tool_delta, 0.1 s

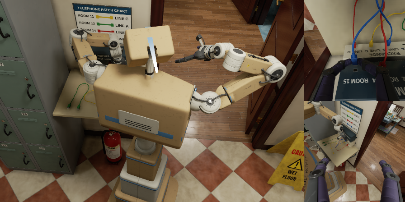R 214 796 1031, -45 60 66, 77 -12 63, 126, tips 0 -74 146, 0 74 147. L -167 1197 1372, 4 92 40, -100 0 10, 10, tips 0 14 145, 0 -12 145. Base. Camera 1383, 3 74 67, 100 -4 0

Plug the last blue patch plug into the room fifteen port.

R500500500 L485500505503501506490t500490496i500514494
